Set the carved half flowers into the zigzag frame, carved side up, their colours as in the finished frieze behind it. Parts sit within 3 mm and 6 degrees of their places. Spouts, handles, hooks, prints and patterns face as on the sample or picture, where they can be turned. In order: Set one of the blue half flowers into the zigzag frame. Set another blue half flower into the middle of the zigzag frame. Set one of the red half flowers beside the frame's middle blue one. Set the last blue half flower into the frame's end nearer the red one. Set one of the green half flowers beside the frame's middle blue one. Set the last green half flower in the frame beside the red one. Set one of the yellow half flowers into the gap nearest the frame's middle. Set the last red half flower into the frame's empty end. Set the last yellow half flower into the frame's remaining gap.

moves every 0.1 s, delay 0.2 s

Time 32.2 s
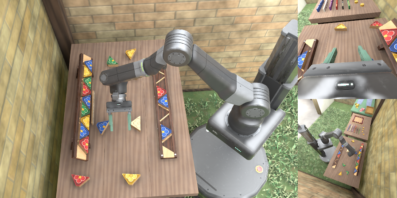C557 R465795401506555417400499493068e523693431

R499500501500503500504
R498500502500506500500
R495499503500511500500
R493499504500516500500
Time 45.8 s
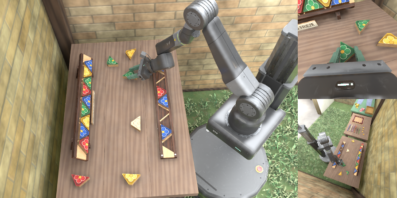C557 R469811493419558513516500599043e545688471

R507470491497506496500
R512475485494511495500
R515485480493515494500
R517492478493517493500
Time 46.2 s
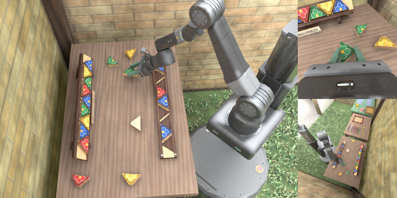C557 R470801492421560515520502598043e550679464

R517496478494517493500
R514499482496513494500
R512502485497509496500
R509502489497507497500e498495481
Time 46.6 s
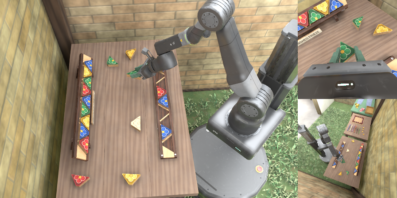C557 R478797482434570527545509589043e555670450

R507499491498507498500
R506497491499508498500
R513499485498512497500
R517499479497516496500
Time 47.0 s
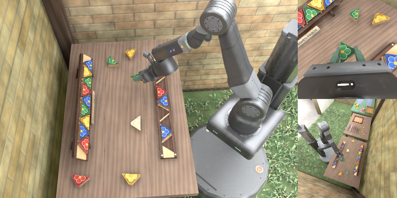C557 R481797478440573532555510583043e555668444

R520499474498519496500
R522500473499519496500
R522500472501519496500
R523500472502520497500
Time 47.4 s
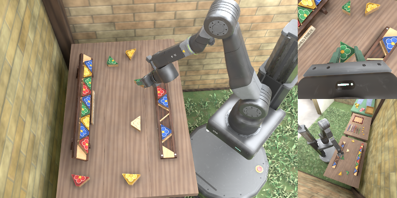C557 R487796470451577541571509569043e556666437

R523501471503520498500
R524501471504519498500
R524502471507518499500
R523502470509518500500
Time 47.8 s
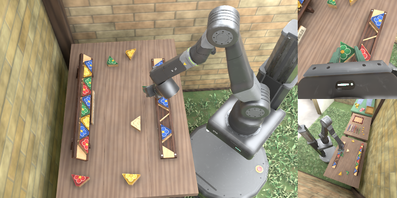C557 R497796458468577554589505546043e555665427

R523503469511516501500
R523504470512515501500
R520506475512512501500
R515508481510509501500
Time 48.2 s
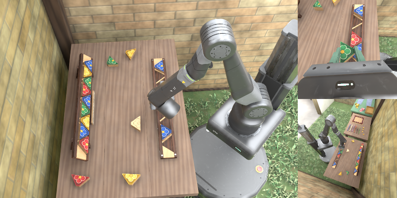C557 R508797444485568572598500520043e547670410

R510509487507506501500
R506508493504503501500
R503505497
R501502500
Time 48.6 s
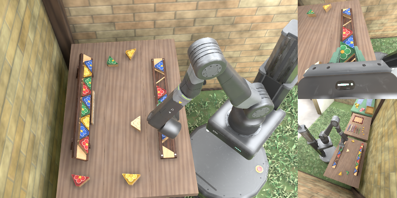C557 R513800437493558581600500508043e541676402

hold
R500500500
hold
hold
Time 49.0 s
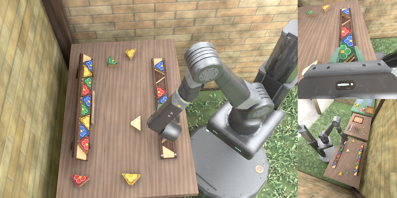C557 R514802436493557582600500508043e539677401

R501505501
R501510501500501500500
R500513501
R500512500
R501509500499500500500
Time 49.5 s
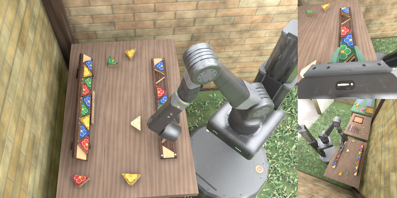C557 R514805436494557582600500507043e536680400

R501506500
hold
hold
hold
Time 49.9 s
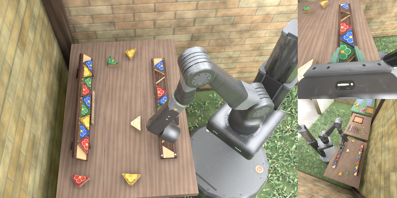C557 R514808436494558581600500507043e534682400

R501500500500500500512
hold
hold
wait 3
R501497500500500500513
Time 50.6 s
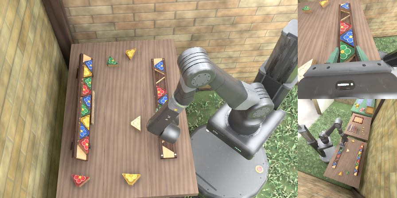C557 R514808436494558582600500507055e534682400

R500491500
R496483504500499500500
R490476512500497500500
R481476522500495500500
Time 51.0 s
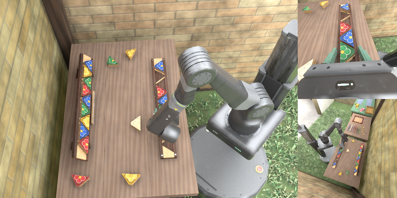C557 R514806436494558582600500507068e535681400

R472482531501493500500
R466489537501491500500
R464493539501490501500
R464495539501490501500
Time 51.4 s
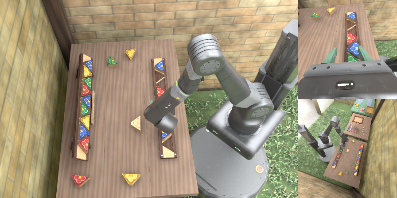C557 R506798445489557581599500514068e541675408

R463497539501491500500
R463498539501491500500
R464498539500490501500
R464499538500490501500
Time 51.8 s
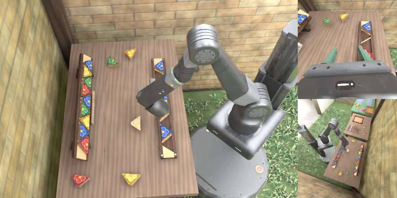C557 R489795464477556579596499528068e539675421

R464500538501490501500
R464501539501490501500
R464501539501490501500
R464502538501490500500
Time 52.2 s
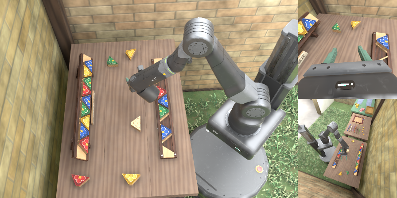C557 R475795478467556576592500540068e537678429

R463503538500490500500
R464504538500490501500
R464505538500490501500
R467507534501491501500
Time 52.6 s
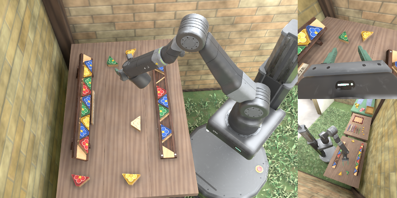C557 R458796497455555570584500554068e533685443

R473510529501493501500
R480512520500494501500
R488512511
R495508504
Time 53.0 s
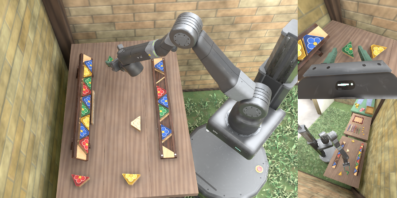C557 R445799511447554565578499563068e529693452

R498504500
hold
hold
hold
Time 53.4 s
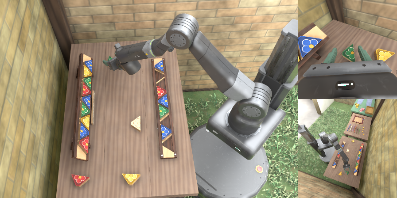C557 R443803513446554564576500565068e527695453

R500505501
R499511503
R499516503
R498515503
R499511502
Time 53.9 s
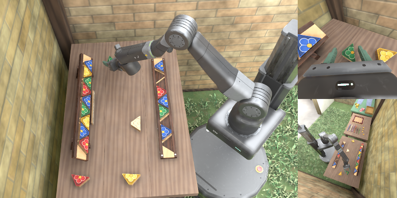C557 R442805514446554564576500565068e526697454

R500507501
hold
hold
hold
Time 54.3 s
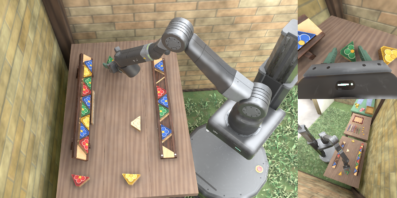C557 R442811515446554564576500565068e523701455

R500499500500499500465
hold
R501499500500500500500
hold
R501500499
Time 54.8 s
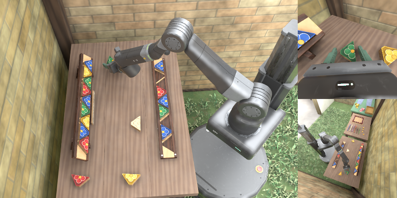C557 R441810515445554563576500565068e524701455

hold
hold
hold
hold
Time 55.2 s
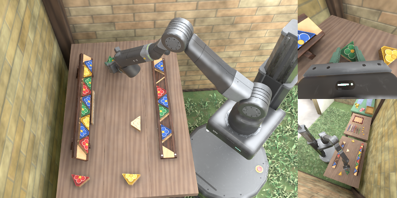C557 R442810515445554564576500565043e524701455

hold
R501492499
R503482498500501500500
R511472494500503500500
R522468489500505500500
R536474481500509500500
R546483475500512500500
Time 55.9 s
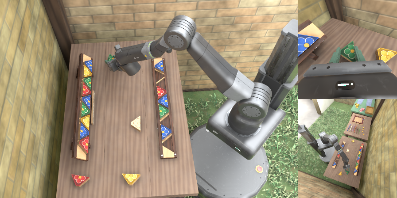C557 R445802513447554565578500563043e529693452

R551491472500514500500
R552496472500514500500
R553499472501514500500
R554500472501515499500
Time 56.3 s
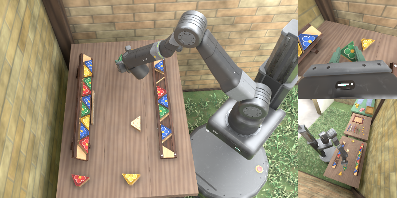C557 R461796504457554572586501551043e534684445

R554500472500515499500
R553502472500514500500
R553504472500514500500
R552505472500514500500
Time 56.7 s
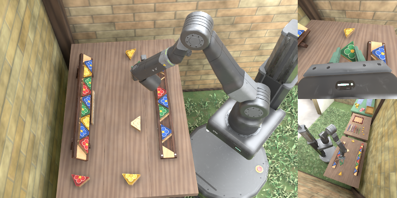C557 R483796493472554579594500533043e538678436

R545507476500513500500
R536510481500510500500
R524510488500507499500
R513508493
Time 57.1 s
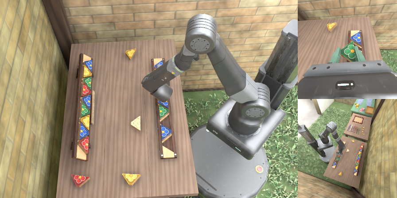C557 R504798481487554583599501514043e540676430

R505505497500502500500
R502502499
hold
hold
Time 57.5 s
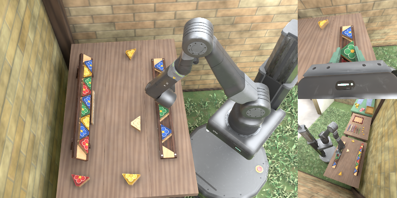C557 R511801478493554584600500508043e537678428

R501506500499500500500
R501511500
R501513501
R500511500
R500509500
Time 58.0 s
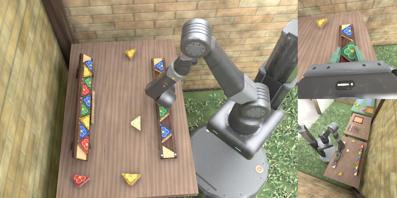C557 R511804478494555583600500507043e534680429

R501506499
R501503500
hold
hold
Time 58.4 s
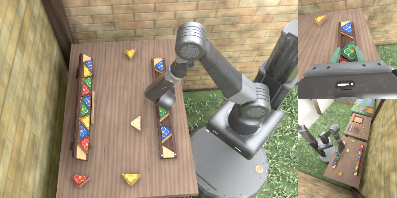C557 R511808478494555583600500508043e532682429

R501501500499500500512
hold
hold
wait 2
R501499500500500500500
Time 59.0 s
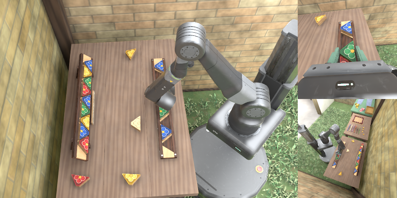C557 R511808478493555583600500508055e532683429

R501496500500500500513
R500490500
R496483504500501500500
R491477512500503500500
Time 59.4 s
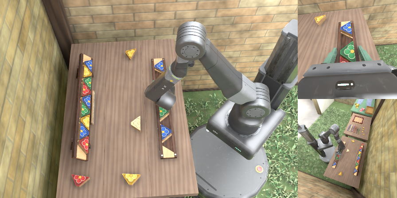C557 R511807478494555583600500508068e532682429

R483477522500506500500
R474483531500508500500
R469490536499509500500
R468494539499509500500
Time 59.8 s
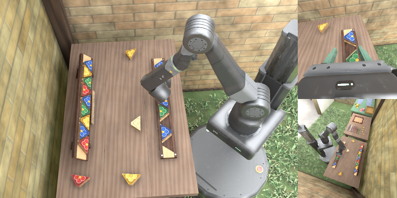C557 R504798487500555583600500500068e539677434

R468497539500509501500
R468499539500509501500
R468500538500509500500
R468500539500509500500
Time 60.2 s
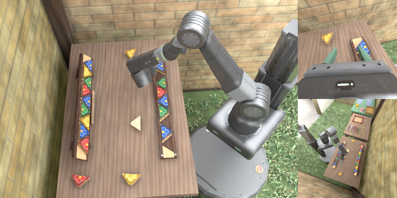C557 R492796501510556582599500487068e536682442

R468502538500509501500
R469504538499509501500
R472507535500508501500
R477510529500507501500
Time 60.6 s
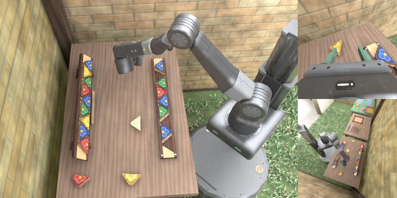C557 R476797520523557579596500472068e527697454

R483511520500505500500
R490510511
R496507505501501500500
R499503502
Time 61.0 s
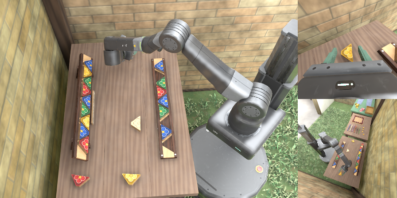C557 R468802530529557576593499464068e521709460

R500501500500500501500
hold
hold
R502506501
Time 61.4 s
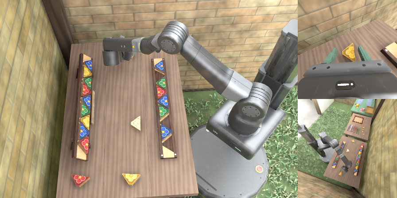C557 R468803530529557576593500464068e520711461

R503511503
R503515504
R503515504500500500500
R502512503
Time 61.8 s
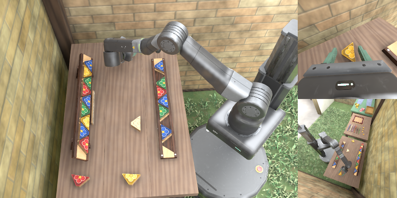C557 R468806531529557576593500464068e520712461

R501507501
R500502500
hold
hold
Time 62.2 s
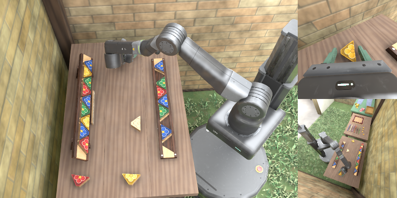C557 R469811532529557576593500464068e519715463

R501500499500500500465
hold
hold
R501499500
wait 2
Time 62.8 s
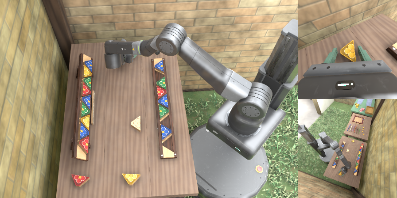C557 R469811532529558576593500464055e519715463

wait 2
R501491499
R501482497
R505472489500499500500
R510469478500497500500
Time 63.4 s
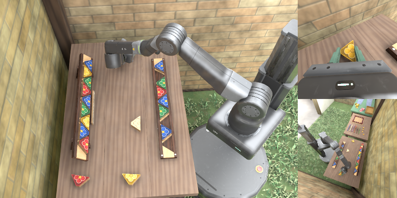C557 R469810532530557576593500464043e519714463

R515473465500496500500
R519483456500496500500
R521491451500495500500
R522494449500494500500
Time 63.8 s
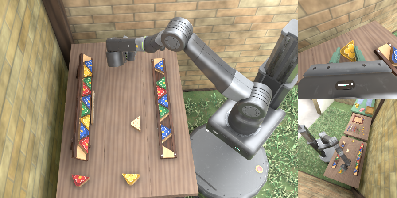C557 R474798521526558578595500468043e526698454

R522496449500495499500
R522497449500495499500
R522498449500495500500
R522498449500494500500
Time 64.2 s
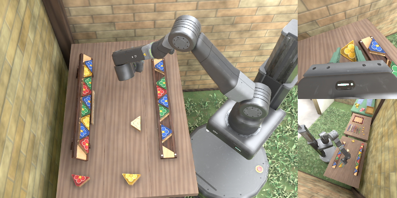C557 R481795503520557580597500476043e529689444

R522499450499494500500
R522499450499495500500
R522500449500495500500
R521501449500495500500
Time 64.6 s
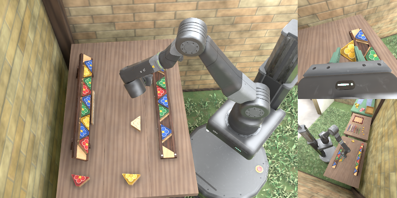C557 R490795481512557581599500485043e534681432

R521501449500494500500
R522502449500494499500
R522503450500495499500
R522504450500495500500
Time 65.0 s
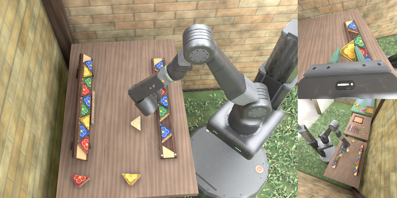C557 R499795459505557582600501493043e538677419

R521505450500495500500
R521506451500494500500
R518509458499495500500
R514510467499496500500
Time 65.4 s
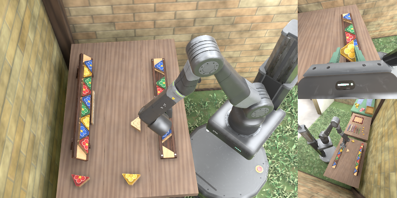C557 R509797435498557582600500502043e541676401

R509510479
R505508489
R502505496500500500500
hold
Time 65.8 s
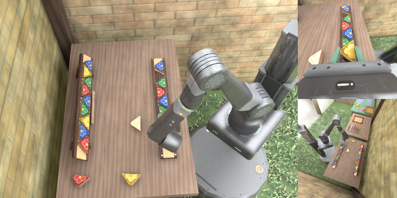C557 R515800423494557582600500507043e542677393

hold
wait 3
R500501501
hold
hold
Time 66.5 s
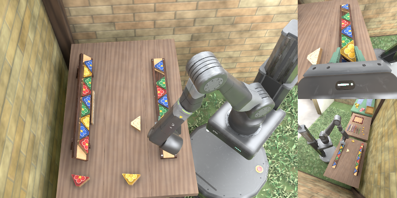C557 R515802422494557582600500507043e541679392

R501499500
hold
R501500500
R501505500
R501510500499499499500
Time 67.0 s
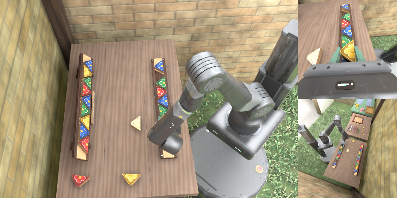C557 R515802422494557582600500507043e541678392

R500512500
R500511500
R500508500
R501505500
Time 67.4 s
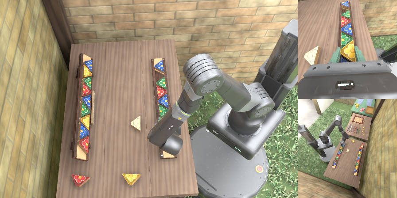C557 R515805422494558581600500508043e538681392

R501503500
hold
hold
R501500500500500500512
